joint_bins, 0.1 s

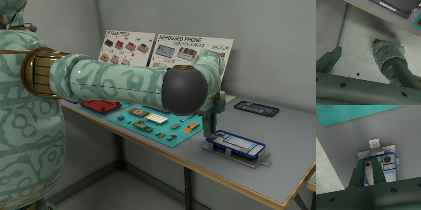R joints 85 88 -81 109 117 -101 -27, 408 -478 49, 1 -2 -100, 99 -16 1, 16. L joints 103 83 -66 127 164 -144 104, 354 374 212, 0 0 -100, 0 -100 0, 110. Torso joints 261. Base. Camera -289 -800 463, 74 55 -38, 57 -82 -7

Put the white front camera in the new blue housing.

127 128 128 128 127 129 128 33 128 128 128 128 128 128 128 255 128 128 128 128
